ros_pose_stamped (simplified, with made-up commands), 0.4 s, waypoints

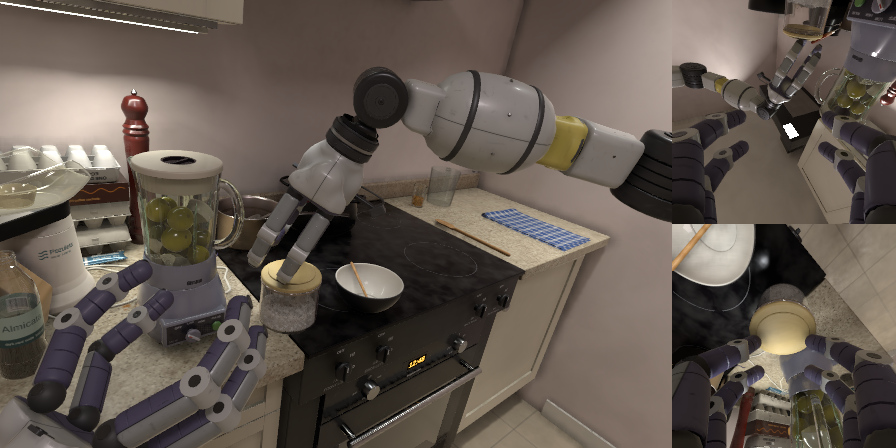R 888 16 141, 28 29 -91, -72 69 0, 71, tips 29 -49 234, 29 48 233, -29 49 235, -29 -48 235. L 685 228 201, 49 -75 45, 86 50 -9, 126, tips 30 75 235, 29 -76 234, -29 -76 234, -29 75 234. Camera 278 328 491, 76 -53 -37, -53 -84 13
right_pose: {position: {x: 0.8876, y: 0.0155, z: 0.1405}, orientation: {x: -0.385, y: 0.899, z: 0.082, w: 0.191}}
right_gripper: {position: 0.0714}
right_thumb: {thumb_x: 0.0290, thumb_y: -0.0495, thumb_z: 0.2342}
right_index: {index_x: 0.0295, index_y: 0.0475, index_z: 0.2326}
right_middle: {middle_x: -0.0295, middle_y: 0.0486, middle_z: 0.2346}
right_ring: {ring_x: -0.0295, ring_y: -0.0482, ring_z: 0.2346}
left_pose: {position: {x: 0.6847, y: 0.2281, z: 0.2013}, orientation: {x: 0.228, y: 0.472, z: -0.443, w: 0.727}}
left_gripper: {position: 0.1256}
left_thumb: {thumb_x: 0.0295, thumb_y: 0.0753, thumb_z: 0.2348}
left_index: {index_x: 0.0295, index_y: -0.0760, index_z: 0.2342}
left_middle: {middle_x: -0.0295, middle_y: -0.0758, middle_z: 0.2342}
left_ring: {ring_x: -0.0295, ring_y: 0.0755, ring_z: 0.2344}

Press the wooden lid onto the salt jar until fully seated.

right_pose: {position: {x: 0.8884, y: 0.0156, z: 0.1338}, orientation: {x: -0.388, y: 0.897, z: 0.085, w: 0.197}}
right_gripper: {position: 0.0906}
right_thumb: {thumb_x: 0.0300, thumb_y: -0.0608, thumb_z: 0.2352}
right_index: {index_x: 0.0295, index_y: 0.0641, index_z: 0.2369}
right_middle: {middle_x: -0.0295, middle_y: 0.0606, middle_z: 0.2346}
right_ring: {ring_x: -0.0295, ring_y: -0.0602, ring_z: 0.2346}
left_pose: {position: {x: 0.6868, y: 0.2283, z: 0.2005}, orientation: {x: 0.229, y: 0.474, z: -0.445, w: 0.724}}
left_gripper: {position: 0.1254}
left_thumb: {thumb_x: 0.0295, thumb_y: 0.0752, thumb_z: 0.2348}
left_index: {index_x: 0.0295, index_y: -0.0756, index_z: 0.2342}
left_middle: {middle_x: -0.0295, middle_y: -0.0763, middle_z: 0.2343}
left_ring: {ring_x: -0.0295, ring_y: 0.0756, ring_z: 0.2343}
